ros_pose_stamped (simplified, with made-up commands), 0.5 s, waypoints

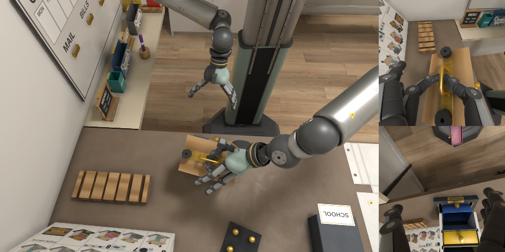R 203 -248 904, 35 -11 -93, 28 96 -1, 126, tips 0 -87 138, 23 85 140, 0 86 139, -23 86 139. L 493 -272 1000, -20 -68 -71, -96 29 0, 0, tips 0 9 144, 23 -78 145, 0 -9 146, -23 -87 141. Base. Camera 764 -311 1661, -51 -3 -86, 0 100 -3
right_pose: {position: {x: 0.2030, y: -0.2483, z: 0.9043}, orientation: {x: 0.138, y: 0.972, z: -0.031, w: 0.187}}
right_gripper: {position: 0.1261}
right_thumb: {thumb_x: 0.0000, thumb_y: -0.0874, thumb_z: 0.1377}
right_index: {index_x: 0.0230, index_y: 0.0854, index_z: 0.1396}
right_middle: {middle_x: 0.0000, middle_y: 0.0859, middle_z: 0.1393}
right_ring: {ring_x: -0.0230, ring_y: 0.0858, ring_z: 0.1393}
left_pose: {position: {x: 0.4930, y: -0.2721, z: 0.9998}, orientation: {x: 0.549, y: -0.743, z: 0.229, w: 0.307}}
left_gripper: {position: 0.0004}
left_thumb: {thumb_x: 0.0000, thumb_y: 0.0093, thumb_z: 0.1441}
left_index: {index_x: 0.0230, index_y: -0.0775, index_z: 0.1449}
left_middle: {middle_x: 0.0000, middle_y: -0.0088, middle_z: 0.1458}
left_ring: {ring_x: -0.0230, ring_y: -0.0871, ring_z: 0.1413}
base: {forward: 0.0000, left: 0.0000, turn_left: 0.000}

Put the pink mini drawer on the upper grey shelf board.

right_pose: {position: {x: 0.2029, y: -0.2481, z: 0.9044}, orientation: {x: 0.138, y: 0.972, z: -0.032, w: 0.187}}
right_gripper: {position: 0.1256}
right_thumb: {thumb_x: 0.0000, thumb_y: -0.0873, thumb_z: 0.1378}
right_index: {index_x: 0.0230, index_y: 0.0853, index_z: 0.1393}
right_middle: {middle_x: 0.0000, middle_y: 0.0859, middle_z: 0.1392}
right_ring: {ring_x: -0.0230, ring_y: 0.0861, ring_z: 0.1390}
left_pose: {position: {x: 0.4670, y: -0.2636, z: 1.0110}, orientation: {x: 0.547, y: -0.744, z: 0.228, w: 0.310}}
left_gripper: {position: 0.0000}
left_thumb: {thumb_x: 0.0000, thumb_y: -0.0130, thumb_z: 0.1315}
left_index: {index_x: 0.0230, index_y: -0.0773, index_z: 0.1448}
left_middle: {middle_x: 0.0000, middle_y: 0.0239, middle_z: 0.1249}
left_ring: {ring_x: -0.0230, ring_y: -0.0885, ring_z: 0.1407}
base: {forward: 0.0000, left: 0.0001, turn_left: 0.000}
